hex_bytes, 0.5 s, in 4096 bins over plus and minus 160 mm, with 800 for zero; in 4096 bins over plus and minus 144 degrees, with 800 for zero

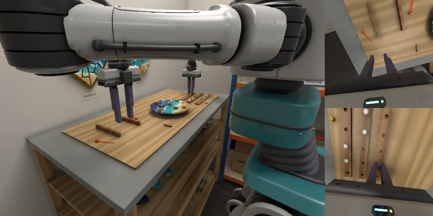R 205 302 1141, 0 100 0, -84 0 55, 14. L -136 213 499, 0 100 0, 68 0 73, 37. Base. Camera 334, -1 35 94, 100 2 0

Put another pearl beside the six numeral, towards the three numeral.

94D78A5E9800800800FFF800800800800800800B5F800800800
